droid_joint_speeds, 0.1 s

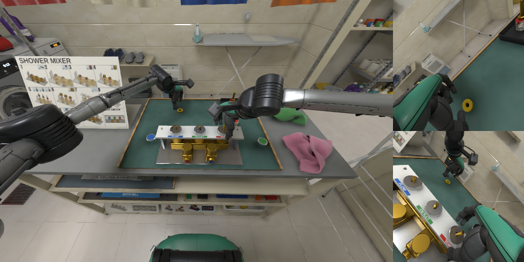R joints 106 53 -100 126 -121 65 -116, 472 -90 111, 0 0 -100, 95 30 0, 59, tips 15 11 124, 24 86 125, 6 84 125, -10 41 61, -22 39 56. L joints 84 24 -77 64 56 -58 33, 700 97 47, 0 0 -100, -98 19 0, 24, tips 16 -20 107, 16 -74 107, 6 -43 75, -10 -40 66, -21 -39 60. Torso joints 221. Base. Head 1 39. Camera 151 1 449, 68 1 -74, 1 -100 0

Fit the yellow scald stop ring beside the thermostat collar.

[0.00, 0.00, 0.00, 0.00, 0.00, 0.00, 0.00, 0.41, 0.000, 0.000, 0.000, 0.000, 0.000, 0.000, 0.000, 0.000, 0.000, 0.000, 0.000, 0.000, 0.005, -0.003, 0.011, -0.10, 0.00, -0.02, -0.01, -0.07, 0.09, 0.04, 0.75, 0.000, 0.000, 0.000, 0.000, 0.000, 0.000, 0.000, 0.000, 0.000, 0.000, 0.000, 0.000, 0.000, 0.000, 0.000, 0.000, 0.000, 0.000, 0.00, 0.00, 0.00]
